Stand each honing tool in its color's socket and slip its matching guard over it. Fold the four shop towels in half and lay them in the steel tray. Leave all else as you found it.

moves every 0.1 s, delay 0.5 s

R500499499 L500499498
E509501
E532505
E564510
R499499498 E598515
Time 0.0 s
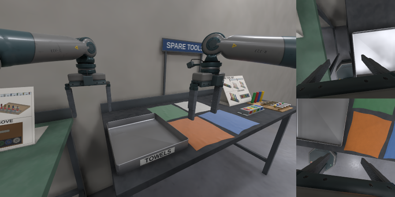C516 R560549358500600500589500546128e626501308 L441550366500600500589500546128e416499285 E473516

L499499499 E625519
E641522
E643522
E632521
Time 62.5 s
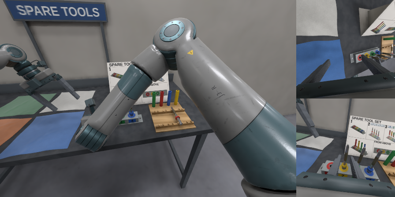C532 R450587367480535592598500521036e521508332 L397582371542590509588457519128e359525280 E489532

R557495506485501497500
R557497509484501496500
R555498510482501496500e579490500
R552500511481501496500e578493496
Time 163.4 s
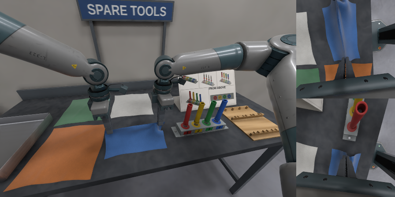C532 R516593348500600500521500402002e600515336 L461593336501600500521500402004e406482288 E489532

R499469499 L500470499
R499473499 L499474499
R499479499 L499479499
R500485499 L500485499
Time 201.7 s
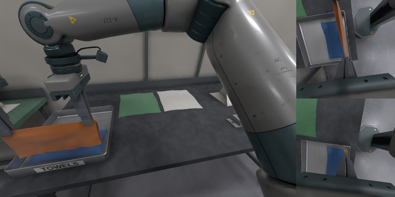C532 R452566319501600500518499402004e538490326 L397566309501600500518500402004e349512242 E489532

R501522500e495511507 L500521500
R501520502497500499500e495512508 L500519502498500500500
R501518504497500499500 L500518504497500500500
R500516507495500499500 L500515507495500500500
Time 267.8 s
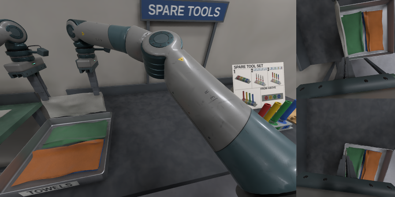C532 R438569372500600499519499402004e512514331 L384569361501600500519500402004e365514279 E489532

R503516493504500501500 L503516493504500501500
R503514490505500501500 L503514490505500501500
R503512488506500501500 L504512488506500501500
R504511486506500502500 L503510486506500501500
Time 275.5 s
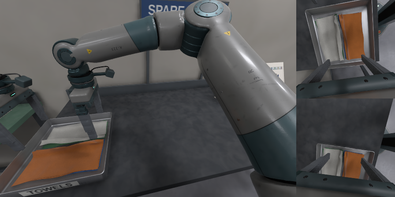C532 R451580334499600503519503402128e536499332 L396581323500600503520503402128e347521252 E489532

R549476490 L523476480
R554473488499501500500 L526473478498501500500
R557472488e553486492 L527472476
R557472488498501499500e553488490 L527471477
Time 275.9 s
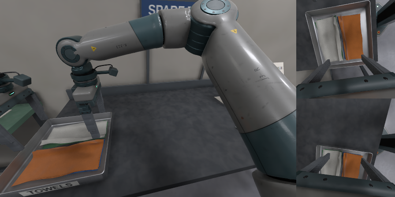C532 R455578333499600503519503402128e540498332 L398579322500600503519503402128e348520252 E489532

R554474488e551490489 L526474478499501500500
R550476489498501499500e547494489 L524476479
R543479491e540496490 L521479482498501500500
R536483492e532498491 L517483485
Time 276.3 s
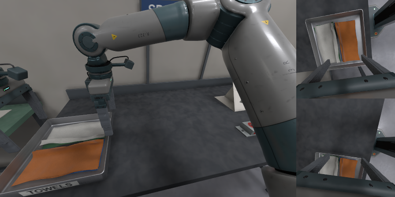C532 R469571331499600502518502402128e555493331 L405572316500600502518502402128e349515251 E489532

R526487494e523499493 L512487490
R518492496499500499500e515500496 L508491493
R510495498 L505495496
hold
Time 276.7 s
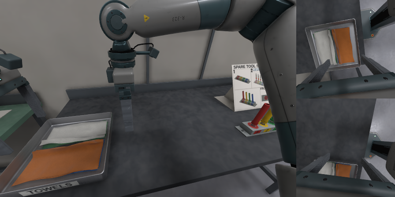C532 R487563327499600501517501402128e573489328 L413563309500600501518501402128e352508250 E489532

hold
hold
hold
hold
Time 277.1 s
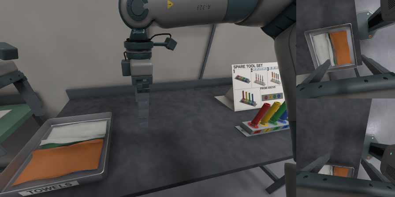C532 R496558325499600500517500401128e582488325 L417558305500600500517500401128e354505250 E489532

hold
hold
hold
hold
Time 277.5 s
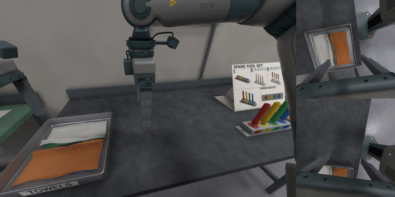C532 R498557325500600499517500401128e583488325 L418558305500600500517500401128e354505250 E489532

hold
hold
hold
hold
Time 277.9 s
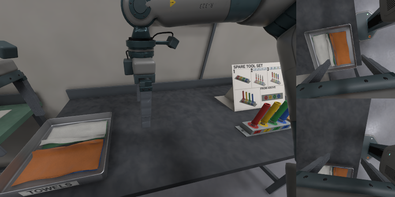C532 R498557325500600499517500401128e583488325 L418558305500600500517500401128e354505250 E489532

done
